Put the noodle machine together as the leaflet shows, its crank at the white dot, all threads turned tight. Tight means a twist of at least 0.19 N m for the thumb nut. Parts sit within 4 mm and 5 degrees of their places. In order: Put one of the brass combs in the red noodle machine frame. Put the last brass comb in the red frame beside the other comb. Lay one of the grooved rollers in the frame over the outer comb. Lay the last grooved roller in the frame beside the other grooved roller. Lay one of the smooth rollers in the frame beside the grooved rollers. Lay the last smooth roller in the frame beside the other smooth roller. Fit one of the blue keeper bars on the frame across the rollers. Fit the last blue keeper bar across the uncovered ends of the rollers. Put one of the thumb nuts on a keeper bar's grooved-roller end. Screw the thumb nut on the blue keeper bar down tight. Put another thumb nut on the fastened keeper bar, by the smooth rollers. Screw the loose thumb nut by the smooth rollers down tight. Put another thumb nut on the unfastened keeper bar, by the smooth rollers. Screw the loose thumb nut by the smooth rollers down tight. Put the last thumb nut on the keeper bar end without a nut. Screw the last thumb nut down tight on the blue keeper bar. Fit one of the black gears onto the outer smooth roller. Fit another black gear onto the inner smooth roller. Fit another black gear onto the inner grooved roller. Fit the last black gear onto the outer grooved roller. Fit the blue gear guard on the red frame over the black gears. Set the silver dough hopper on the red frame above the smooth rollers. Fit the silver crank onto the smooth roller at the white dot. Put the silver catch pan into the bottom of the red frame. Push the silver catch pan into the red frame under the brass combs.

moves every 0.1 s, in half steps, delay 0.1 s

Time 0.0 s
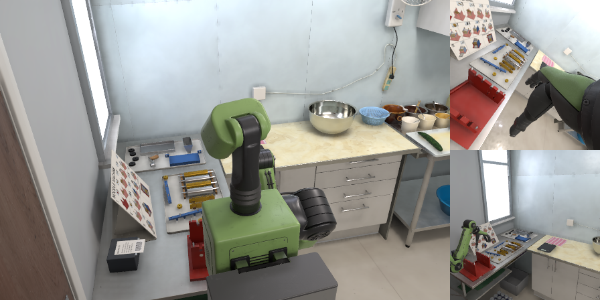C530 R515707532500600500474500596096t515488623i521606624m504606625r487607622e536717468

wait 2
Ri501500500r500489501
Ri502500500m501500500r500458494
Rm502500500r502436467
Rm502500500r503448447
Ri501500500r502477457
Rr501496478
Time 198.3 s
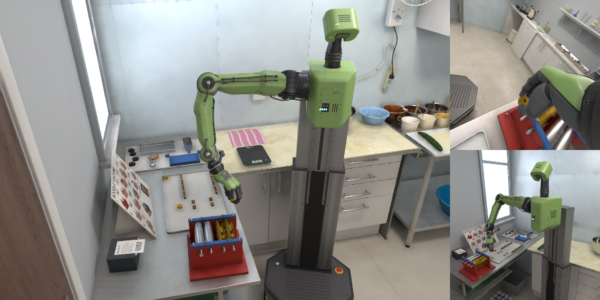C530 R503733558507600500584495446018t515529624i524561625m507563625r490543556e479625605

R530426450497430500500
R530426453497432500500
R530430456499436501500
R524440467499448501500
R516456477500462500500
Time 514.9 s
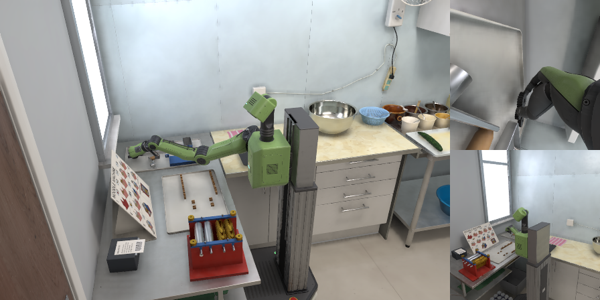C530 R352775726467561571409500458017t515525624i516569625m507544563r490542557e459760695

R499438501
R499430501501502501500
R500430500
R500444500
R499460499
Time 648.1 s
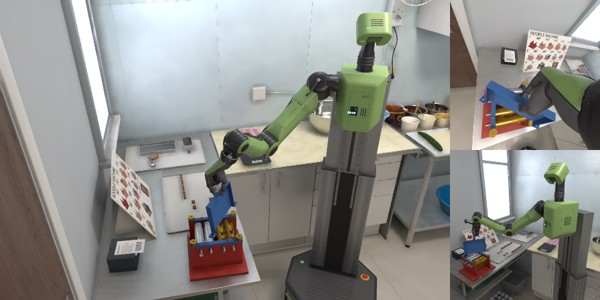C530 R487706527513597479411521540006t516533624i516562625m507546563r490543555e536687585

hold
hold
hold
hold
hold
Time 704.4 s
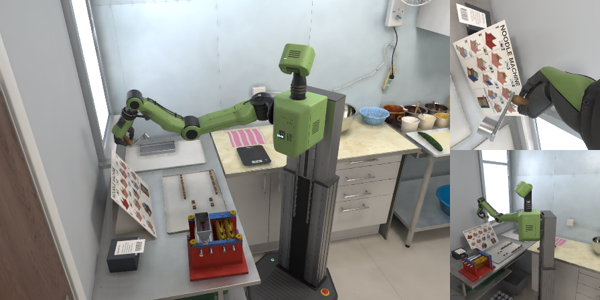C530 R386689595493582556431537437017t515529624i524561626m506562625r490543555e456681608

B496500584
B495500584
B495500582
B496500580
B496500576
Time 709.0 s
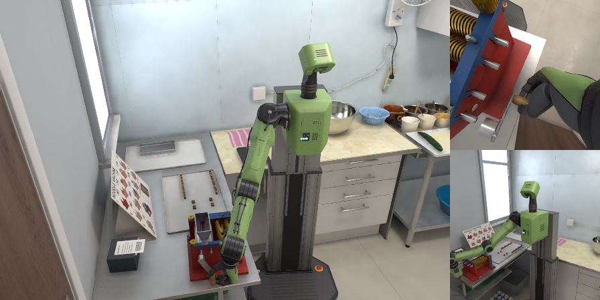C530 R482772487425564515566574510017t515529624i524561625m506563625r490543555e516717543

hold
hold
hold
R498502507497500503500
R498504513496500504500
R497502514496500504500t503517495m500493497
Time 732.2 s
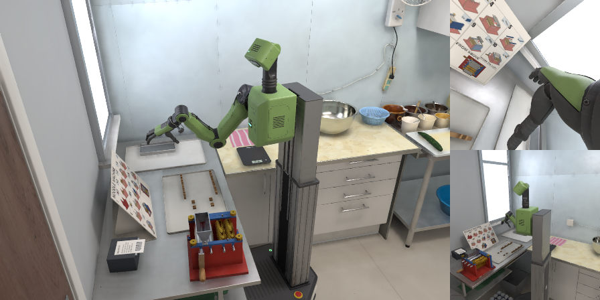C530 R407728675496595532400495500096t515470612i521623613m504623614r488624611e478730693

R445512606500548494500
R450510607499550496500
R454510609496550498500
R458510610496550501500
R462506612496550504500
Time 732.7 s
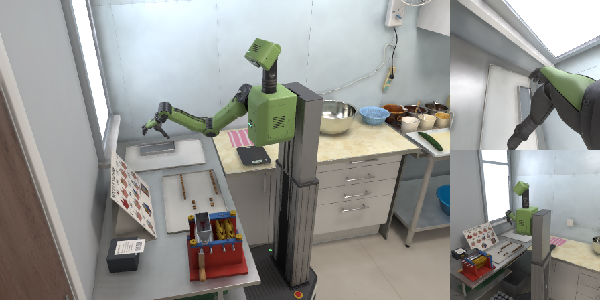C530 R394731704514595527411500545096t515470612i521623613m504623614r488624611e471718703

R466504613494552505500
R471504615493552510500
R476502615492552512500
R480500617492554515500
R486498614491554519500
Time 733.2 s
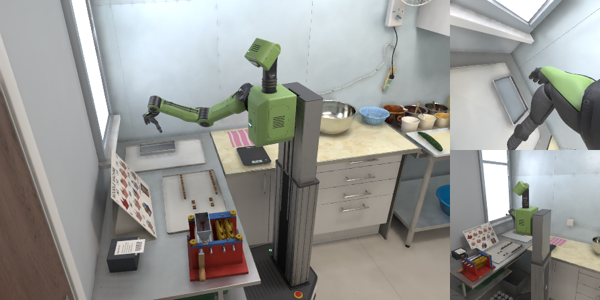C530 R386732734516598512443500582096t515470612i521623613m504623614r488624611e464706710

R491498610492552521500
R497496602492546521500
R500496579492536518500
R501498554495526515500
R502498528500514508500
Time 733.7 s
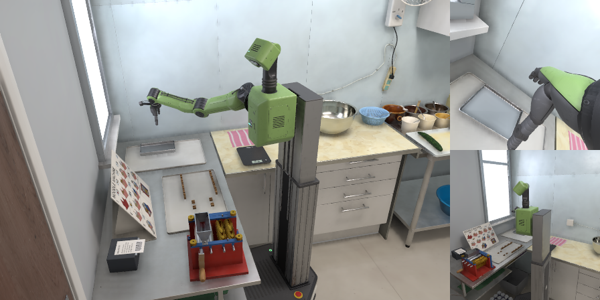C530 R385732757502600500478501598096t515470612i521623613m504623614r488624611e461695714

hold
hold
R499500499
hold
R499506499e500506500
R499518499500500500500e500518500
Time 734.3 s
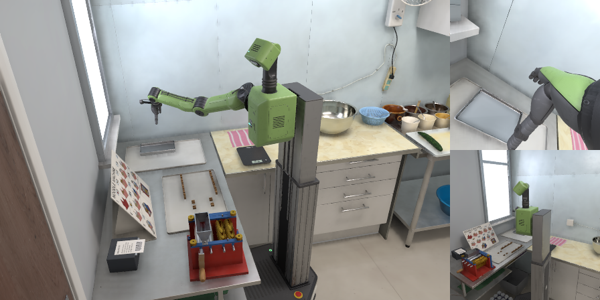C530 R385731759501600500480500598096t515470612i521623613m504623614r488624611e461695715

R500530500e500532500
R500540500e500542500
R500550500e500546500
R500556500e501548499
R501548499e501546499
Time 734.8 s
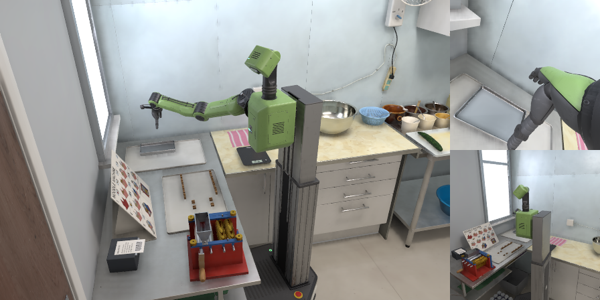C530 R385742759501600500480500598096t515470612i521623613m504623614r488624611e461706714

R501542499e500544500
R500542500e500544500
R500544500e500544500
R500542500e500544500
R500544500e500544500
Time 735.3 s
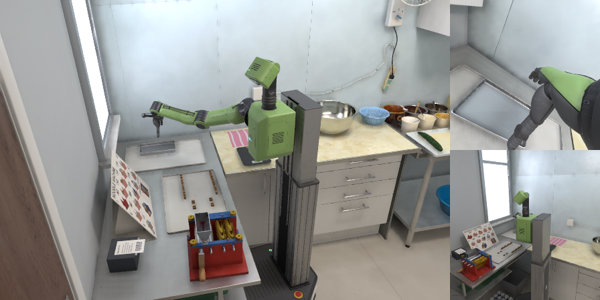C530 R385755759501600500480500598096t515470612i521623613m504623614r488624611e461718714

R501544499e500544500
R500542497e500542500
R499540499e500540500
R500538500e500540500
R500538500e500540500
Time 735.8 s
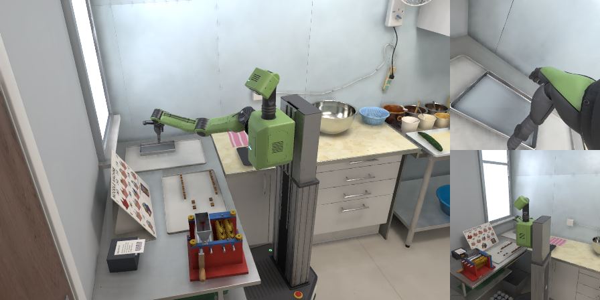C530 R385766759501600500480500598096t515470612i521623613m504623614r488624611e461729714

R500532500e499538501
R500520500e499530501
hold
R501500499
hold
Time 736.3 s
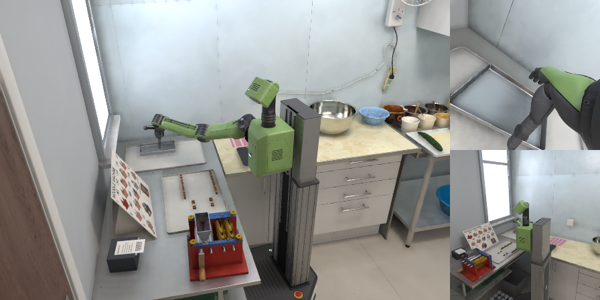C530 R385772759501600500480500598096t515470612i521623613m504623614r488624611e461735715

hold
hold
R500516500
R501530499
R500534497
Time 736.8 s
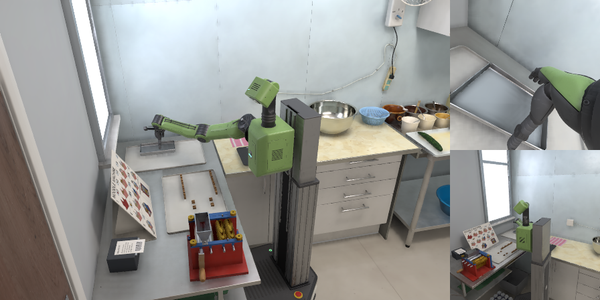C530 R385775759501600500480500598096t515470612i521623613m504623614r488624611e461736714

R501532499
R501528499
R500524500
R500514500
Rt500499499
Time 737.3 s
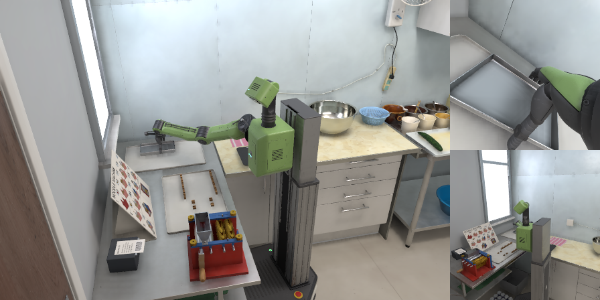C530 R385782758501600500480500598096t515470612i521623613m504623614r488624611e462738713

hold
Rt500499499i500496503m500495503r500495504
Rm500495504
Rt500499500m500501500r500494504
Rt500499500i500495504m500501499r500494504
Rr500494504
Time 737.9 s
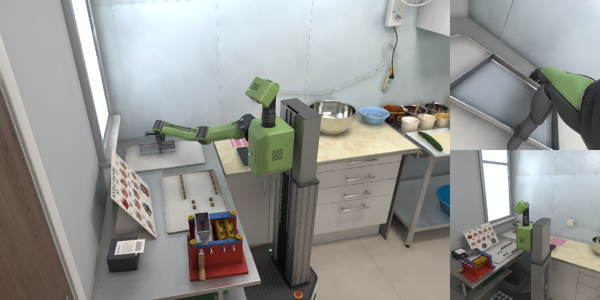C530 R385782758500600500480500598096t515468611i521620615m504623615r488619615e462739713

Ri500494504r500494504
Ri500492505r500493504
Ri500491505r499492504
Rt500501500i500494503r499497500
Rt500505503i500494502m500498501
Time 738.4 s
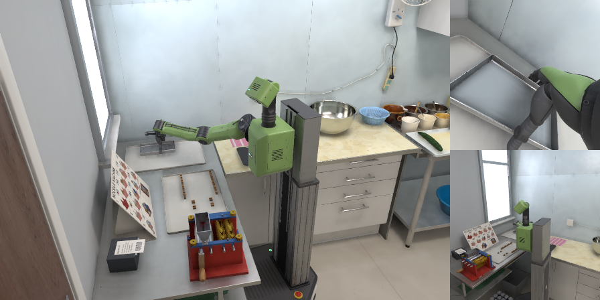C530 R385781759500600501480499598096t515468611i521617618m504623614r488614619e462739714

Rt500511506i500490503m500496501
Rt501516509i499486505m500494502r500498501
R499508499t500509505i499490504m500497501r500499501
Rt500502501i500494503m500501500
Ri500493503r501496501
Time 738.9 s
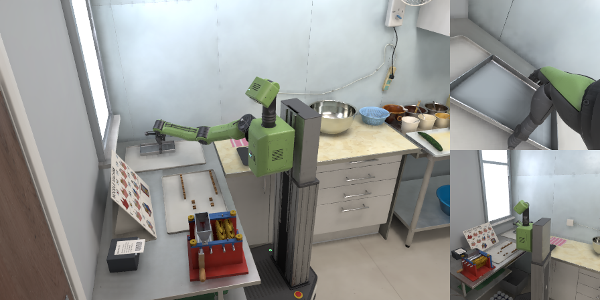C530 R385781758500600501480499598096t515474615i521616618m504618616r487615617e462739714

Rt500502501i500489505m500499502
Rt500504502i500488505
R499498499t499505503i500487506m500497502r500497501
R497482500
R497464500t498505502i500485505m500498500r500496502
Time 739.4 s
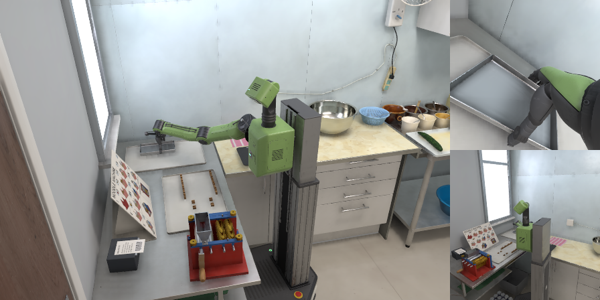C530 R385780758501600501480499598096t516475616i521616619m504617618r488614617e462738714

R500452500
R500442492t499507502i499486505m500498500
R496434479498502504500t499506502i499486505r500493502
R492428456500504511500t498506502i499485505m500498501r500492503
R488428426499504517500t500514505i500485505m500495503r500496501
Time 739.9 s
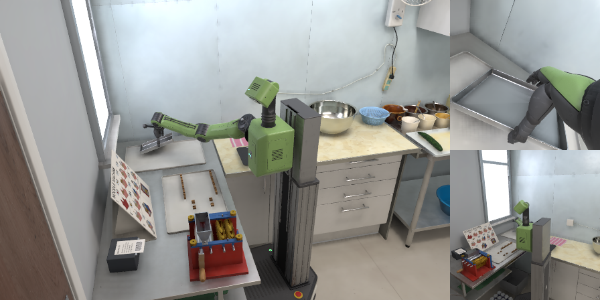C530 R384764754497600500482499598096t515481618i521603624m504615618r487609619e461735715

R489434403501504521500t501516505i500489504m500491505r500501500
R492440395499502525500t501517505i500491504r500501500
R496454414496502523500t500494500i500497500m500499503r500498502
R499478455t500491499i500503498m500500502
Rt500492499m500499502r500497502
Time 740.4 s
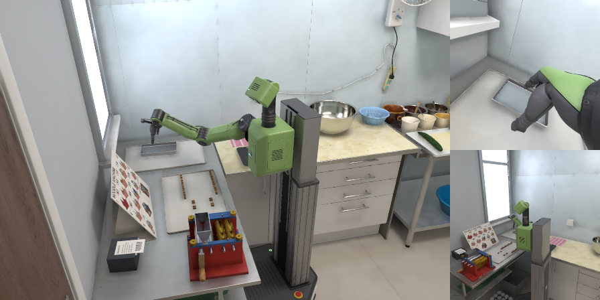C530 R382750732478598500484497599096t515489623i521593627m504609624r487608621e461740712

Rt500501501i500501499m500496502r500496501
Ri500497499m500496501r500496501
Rt500503502i500496500m500496501r500495500
Rt500503501i500496500m500495500r500495500
Rt500503501i500494500m500495500r500495500
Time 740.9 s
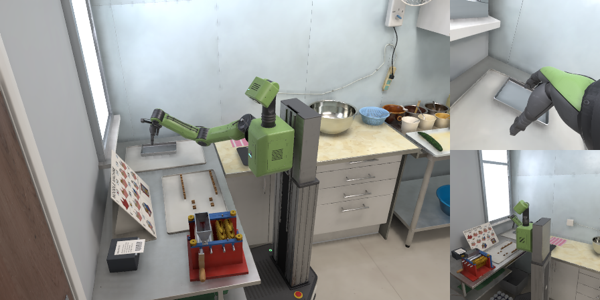C530 R381751732479598499484497599092t515491624i521592625m504603625r487602622e461740711

Rt500505501i500495500m500496500r500495500
Rt500505500i500495500m500495500r500495500
Ri500495500m500495500r500495500
Rt500503500i500495500m500495500r500495500
Rt500504500i500495500m500495500r500495500
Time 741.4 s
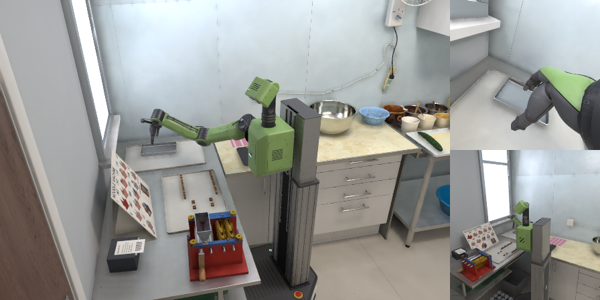C530 R381751732479598499484497599078t515497624i521583625m504595625r488594622e461740711

Rt500505500i500495500m500495500r500495500
Ri500495500m500495500r500495500
Rt500504500i500495500m500495500r500495500
Rt500504500i500495500m500495500r500495500
Rt500504500i500495500m500495500r500495500
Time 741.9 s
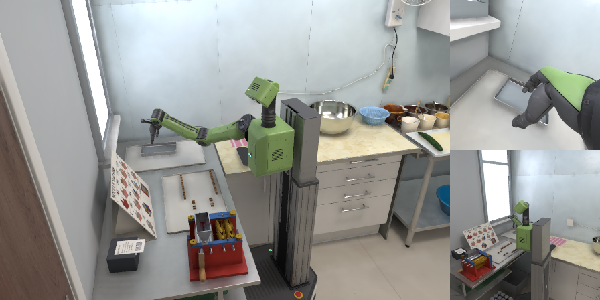C530 R381751732479598499484497599063t515503625i521576625m504588625r488586622e461740711

Rt500504500i500495500m500495500r500495500
Rt500504500i500495500m500495500r500495500
Rt500505500i500495500m500495500r500495500
Rt500505500i500495500m500495500r500495500
Rt500505500i500495500m500495500r500495500
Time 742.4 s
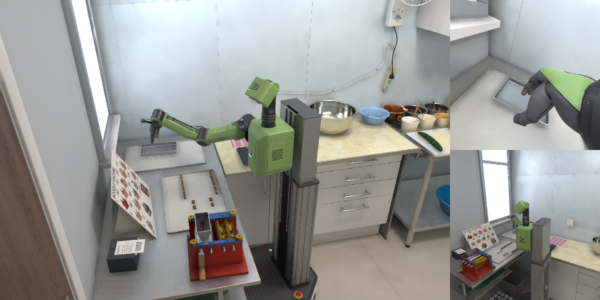C530 R381751732479598499484497599049t515510625i521568625m504580625r488578622e461740711

Rt500505500i500495500m500495500r500495500
Rt500505500i500495500m500495500r500495500
Rt500505500i500495500m500495500r500495500
Rt500505500i500495500m500495500r500495500
Rt500506500i500495500m500495500r500495500
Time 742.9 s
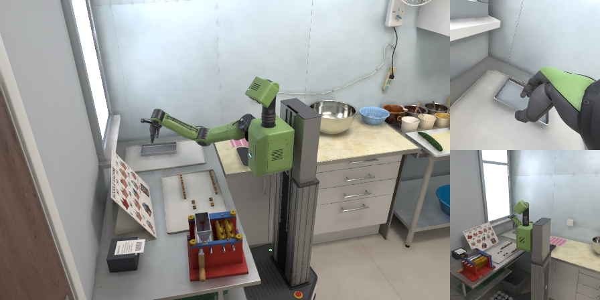C530 R381751732479598499484497599034t515517625i521561626m504572625r488571622e461740711

Rt500506500i500494500m500495500r500495500
Rt500506500i500494500m500495500r500495500
Rt500506500i500494500m500495500r500495500
Rt500506500i500495500m500495500r500495500
Rt499506500m500495500r500495500
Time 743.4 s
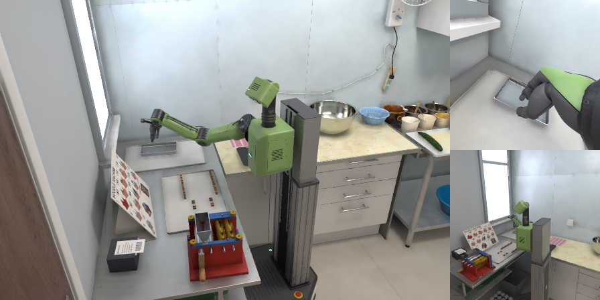C530 R381751732479598499484497599018t516526625i521553626m504564625r488563622e461740711

Rt499506500m500495500r500495500
Rt500506500m500495500r500495500
Rt500506500m500495500r500495500
Rt500506500m500495500r500495500
R501500501t500501500i500506500m499502500r500504500
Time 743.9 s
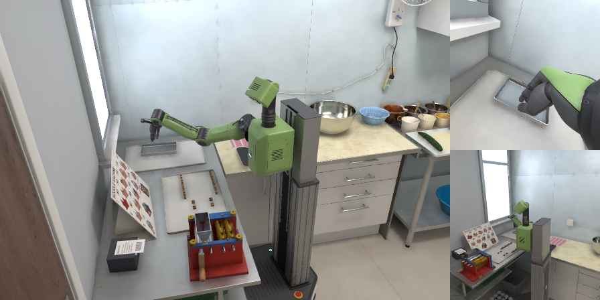C530 R381751732479598499484497599004t515535625i521551626m505557626r488555622e461740711

R504510516502502496500t500490500i500517501m499512500r500512500
R504524534502502490500t500481500i500525500m500520500r500522500
R509542557501504483500t500475500i500527500m500523500r500525500
R514556574501504477500t500473499i500528499m500524500r500526500
R519562578501504477500t500473499i500528499m500526500r500519500
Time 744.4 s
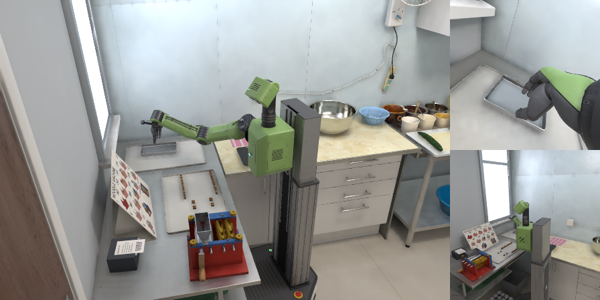C530 R384759744491600500486498599057t515511625i521582626m504582626r488584622e462738713

R522562573499502482500t500474497i500527496m500527498r500523498
R517556550500502489500t500477493i500526490m500528492r500524494
R509544524502502496500t502478489i500519490m500524489r500524491
R504526507501500499500t501484491i500515491m500515491
Rt498491494r500511493
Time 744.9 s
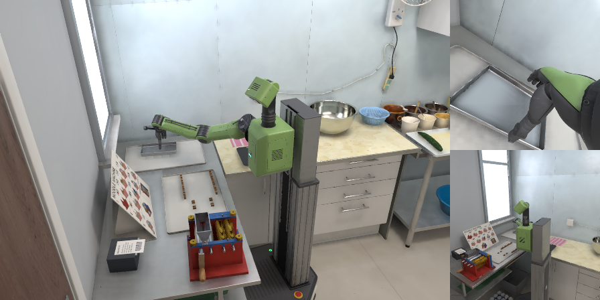C530 R388772755501600500488500599096t516474615i521619616m504621616r487618614e463738715

Rt499497497r500506496
hold
hold
R500500500
R500502500
R500512500
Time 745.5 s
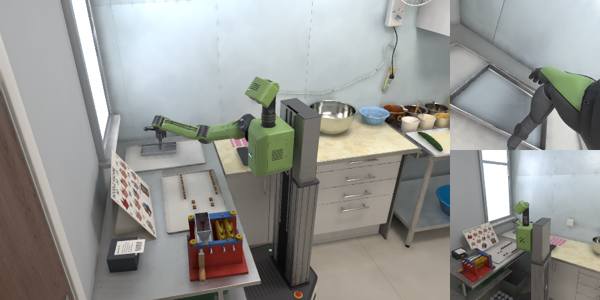C530 R388773755500600500488500599096t515471612i521623613m504623615r487624610e463738715

R500526500
R500534500
R500532500
R500528500
R500526500
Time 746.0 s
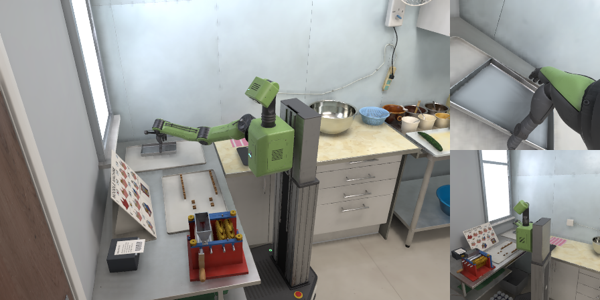C530 R388780755501600500488500599096t515471612i521623613m504623615r487624610e463740714

R500516500t500499500
hold
Rt500502502
Rt500500501i500495504m500496503r500497502
Rt500499500i500493505m500495504r500496504
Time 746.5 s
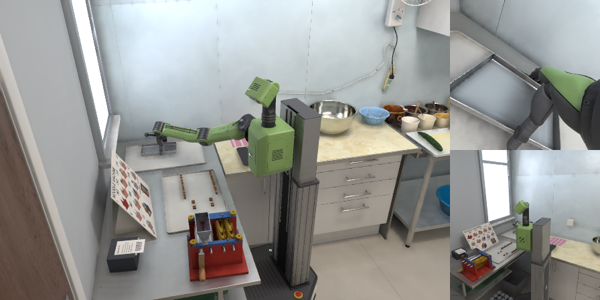C530 R387782755500600500488500599096t515469612i521623613m504623615r487624610e463741713

Ri500493505m500495504r500496504
Rt500500499i500494503m500494503r500495503
Ri500498501m500494504r500494504
Rm500494504r500494504
Rm500495503
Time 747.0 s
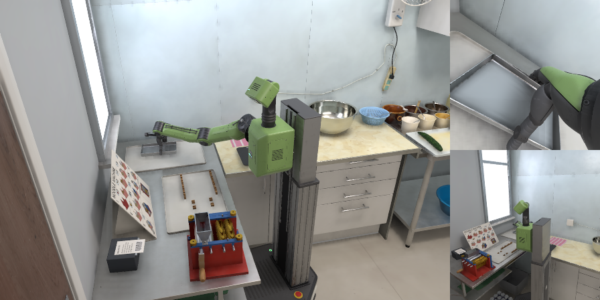C530 R387782755500600500488500599096t515467610i521618618m504615621r488616616e463741714

Rm500494503r500494503
Rm500493503r500499500
Rm500493503r500499500
Rm500492503
Rt500503502i500496502m500496501
Rt500506504i500494503m499495501
Ri500495502
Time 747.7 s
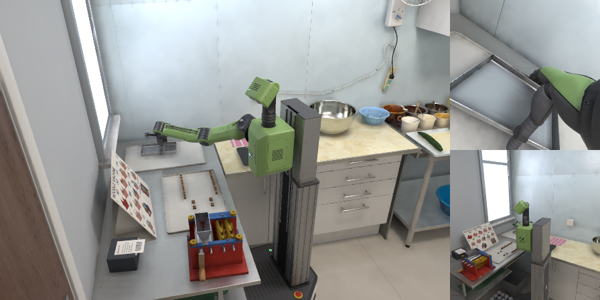C530 R388782756500600501487499599096t516468611i521616619m505613623r488613618e464741714

Rt499506504m499494501r500498501
Rt499504502i500495502
Rt498501500m500493501r500497501
R499504501
R499490501
R499474501
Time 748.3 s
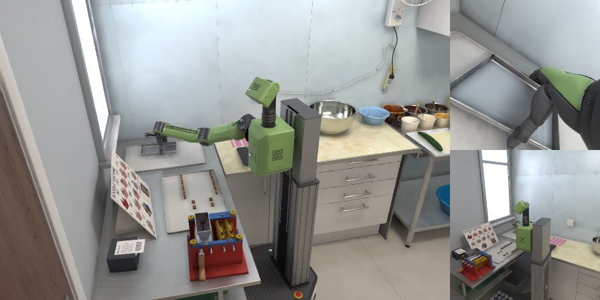C530 R388781755500600501488499599096t516472614i521616618m504613623r487614618e463741714

R499460501
R501454499t500502501i500494502m500492502r500497501
R504448496503500500500t501506504i500495503m500495502r500500501
R509442495506500503500t501507504i500495502m500497501r500501500
R519450488515502508500t501510504i500494503m500496501r500500501
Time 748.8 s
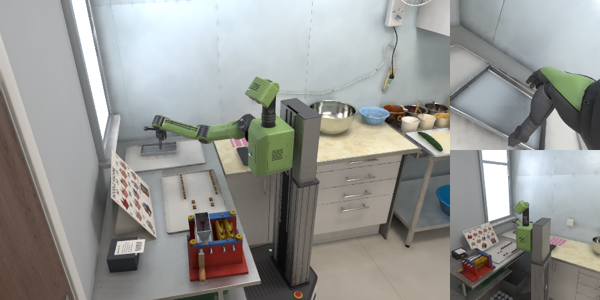C530 R388769755499600503488497599096t515478618i521607623m504605625r488611619e463738716

R535464479525500512500t500500501i500499501m500494500r500495502
R530484480522498509500t500502502
R515496489t500501502i500500501m500495500r500494502
Rt500506503i500498501m500495500
Rt500506503i500497501m500495500r500494500
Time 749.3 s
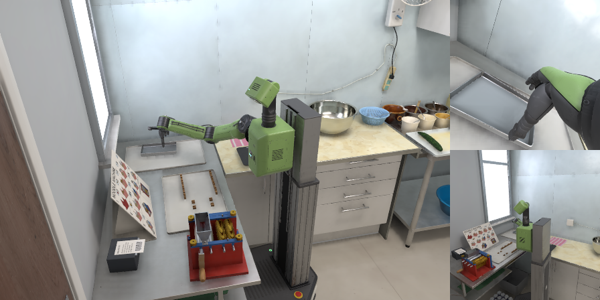C530 R393764752493598516488483598096t515483621i521605624m504597625r488605622e471742721

R500500500t500507503i500497501m500495500
Ri500494501m500495500r500496500
Rt500505501i500493500m500495500r500495500
Rt500503501m500495500r500495500
Rt500507501i500496500m500495500r500495500
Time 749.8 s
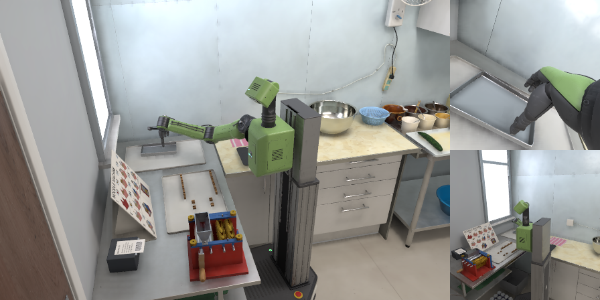C530 R393764752493598516488483598086t515492624i521596625m504589625r488597622e471742721

Rt500506500i500494500m500495500r500495500
Rm500495500r500495500
Rt500503500i501495500m500495500r500495500
Rt500505500i501495500m500495500r500495500
Rt500506500i500494500m500495500r500495500
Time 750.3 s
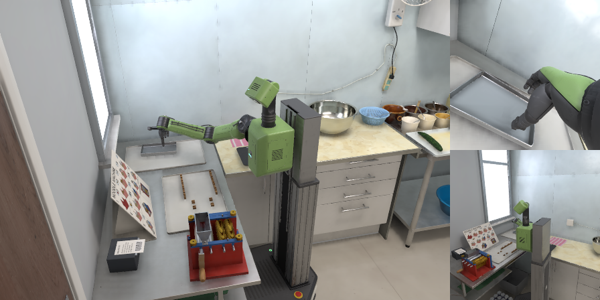C530 R393764752493598516488483598071t515499625i521589625m504581625r488589622e471742721

Ri500495500m500495500r500495500
Rt500505500i500495500m499495500r500495500
Rt500505500i500495500m499495500r500495500
Rt500505500i500495500m500495500r500495500
Rt500505500i500495500m500495500r500495500
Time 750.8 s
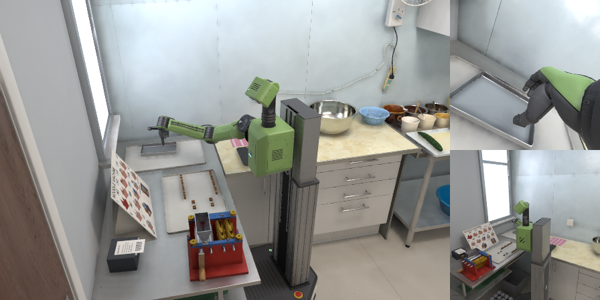C530 R393764752493598516488483598054t515508624i521580625m504573625r488581622e471742721

Rt500505500i500495500m500495500r500495500
Rt500505500i500495500m500495500r500495500
Rt500505500i500495500m500495500r500495500
Rt500505500i500495500m500495500r500495500
Rt500505500i500495500m500495500r500495500
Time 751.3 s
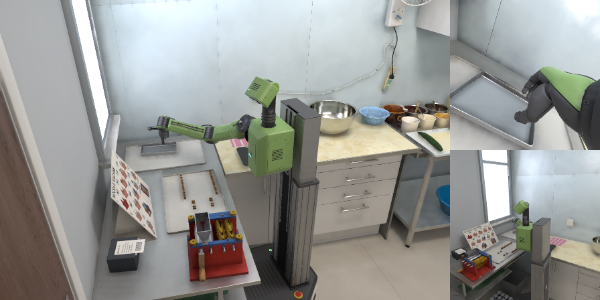C530 R393764752493598516488483598040t515515624i521573625m504566625r488574622e471742721

Rt500505500i500495500m500495500r500495500
Rt500505500i500495500m500495500r500495500
Rt500505500i500495500m500495500r500495500
Rt499505500i500495500m500495500r500495500
Rt499505500i500495500m500495500r500495500
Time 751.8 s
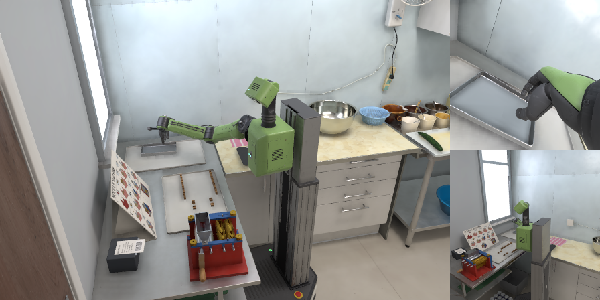C530 R393764752493598516488483598025t515522624i521565625m504558625r488566622e471742721

Rt500505500i500495500m500495500r500495500
Rt500506500i500495500m500495500r500495500
Rt500506500i500495500m500495500r500495500
Rt500506500i500495500r500495500
Rt500506500i500495500r500495500
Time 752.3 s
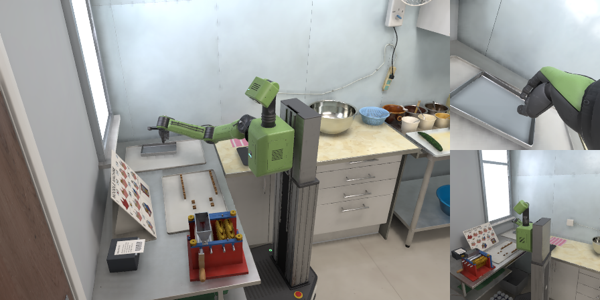C530 R393764752493598516488483598009t515530625i521557626m504551626r488558622e471742721

Rt500506500i500495500r500495500
Ri500496500m500503500r499497500
R496504501497500500500t500494500i500511500m500513500r500511500
R489512505492500497500t500484500i500521500m500524500r500520500
R481520509487502495500t500476500i500526500m500526500r500523500
